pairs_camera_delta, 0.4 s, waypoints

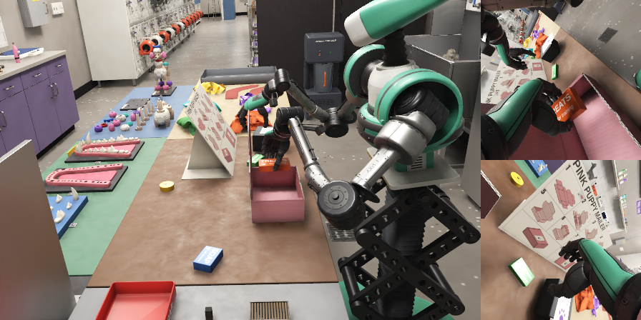R 53 -137 1588, 6 72 69, -98 -8 17, 66, tips 15 6 124, 21 87 125, 4 88 125, -12 87 122, -27 90 109. L 115 8 1350, -23 89 40, -3 40 -92, 49, tips 15 -13 125, 21 -77 126, 4 -77 126, -13 -77 121, -27 -72 109. Base. Camera 1476, -5 -91 -40

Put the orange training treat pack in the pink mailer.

R: position x=+0 y=+0 z=+0 thumb thumb_x=+0 thumb_y=+0 thumb_z=+0 index index_x=+0 index_y=+0 index_z=+0 middle middle_x=+0 middle_y=+0 middle_z=+0 ring ring_x=+0 ring_y=+0 ring_z=+0 little little_x=+0 little_y=+0 little_z=+0 | L: position x=-5 y=+34 z=+12 grip=-15 thumb thumb_x=+1 thumb_y=-16 thumb_z=-2 index index_x=+0 index_y=+10 index_z=-1 middle middle_x=+0 middle_y=+6 middle_z=-1 ring ring_x=+0 ring_y=+1 ring_z=+0 little little_x=+0 little_y=+0 little_z=+0 | base forward=+0 left=+0 turn_left=+0.0
